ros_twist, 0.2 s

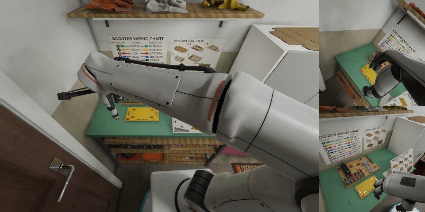R 403 337 350, -2 0 -100, 96 28 -2, 76, tips 22 18 177, 33 115 178, 9 116 178, -14 57 94, -30 56 85. Base. Camera 19 153 786, 66 -4 -75, -5 -100 0

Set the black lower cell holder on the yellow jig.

twist: {linear: {x: 0.201, y: -0.102, z: 0.047}, angular: {x: -0.02, y: 0.00, z: 0.37}}
gripper: {position: 0.076}
thumb: {thumb_x: 0.000, thumb_y: -0.020, thumb_z: 0.000}
index: {index_x: 0.000, index_y: -0.009, index_z: 0.000}
middle: {middle_x: 0.000, middle_y: 0.008, middle_z: 0.000}
ring: {ring_x: 0.000, ring_y: 0.000, ring_z: 0.000}
little: {little_x: 0.000, little_y: 0.000, little_z: 0.000}
cmd_vel: {linear: {x: 0.000, y: 0.000}, angular: {z: 0.00}}
